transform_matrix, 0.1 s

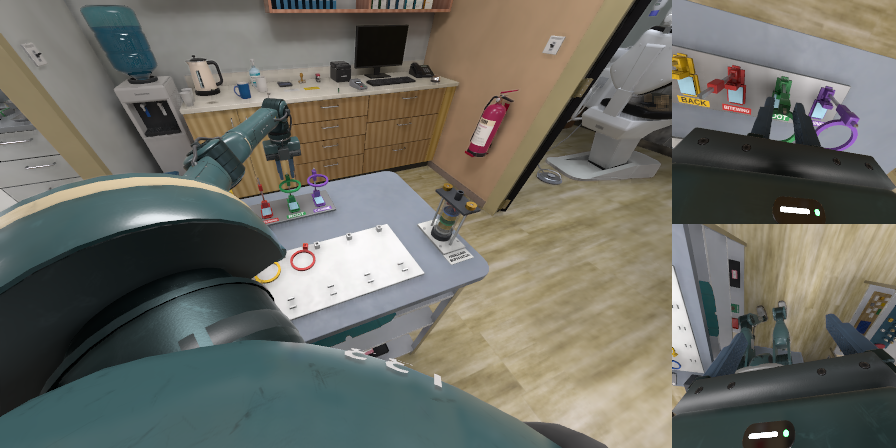R 351 -224 359, 0 0 -100, 0 -100 0, 110. L 431 673 126, 0 -1 -100, 91 -41 0, 27. Base. Head 46 44. Camera 86 60 546, 50 52 -69, 72 -69 0
right matrix: 1.000 0.000 0.000 0.351 0.000 -1.000 0.000 -0.224 0.000 0.000 -1.000 0.359; gripper: 0.110
left matrix: 0.414 0.910 0.002 0.431 0.910 -0.414 -0.006 0.673 -0.004 0.005 -1.000 0.126; gripper: 0.027
base: 0.000 0.000 0.000
head: 0.811 0.767

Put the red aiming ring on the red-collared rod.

left matrix: 0.414 0.910 0.003 0.431 0.910 -0.414 -0.006 0.673 -0.005 0.005 -1.000 0.139; gripper: 0.020
